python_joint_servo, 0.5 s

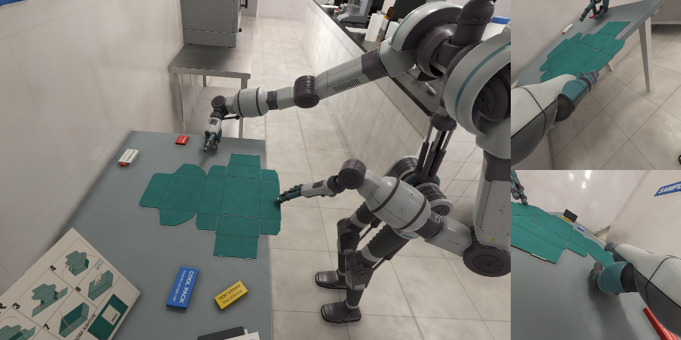R joints 53 25 -21 31 97 -80 -103, 773 -311 772, 10 41 -91, 24 87 42, 0, tips 45 96 118, 37 177 119, 8 50 80. L joints -13 13 -25 132 -5 -76 13, 331 52 786, -9 3 -100, -96 28 9, 35, tips 73 -128 92, 37 -177 120, 7 -190 126. Torso joints 559. Base. Camera 605 800 1575, -4 -78 -63, -100 -1 8
right.servo_j([0.929, 0.437, -0.362, 0.534, 1.699, -1.397, -1.800])
right.gripper.move(0.000)
right.move_thumb(0.045, 0.096, 0.118)
right.move_index(0.037, 0.177, 0.119)
right.move_middle(0.008, 0.050, 0.080)
left.servo_j([-0.224, 0.230, -0.443, 2.310, -0.090, -1.325, 0.220])
left.gripper.move(0.035)
left.move_thumb(0.073, -0.128, 0.092)
left.move_index(0.037, -0.177, 0.120)
left.move_middle(0.007, -0.190, 0.126)
torso.move(0.559)
base.move(0.000, 0.000, 0.000)

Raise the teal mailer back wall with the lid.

right.servo_j([0.932, 0.435, -0.363, 0.528, 1.698, -1.397, -1.803])
right.move_thumb(0.045, 0.095, 0.118)
right.move_index(0.037, 0.178, 0.119)
right.move_middle(0.008, 0.049, 0.080)
left.servo_j([-0.236, 0.253, -0.432, 2.269, -0.069, -1.262, 0.215])
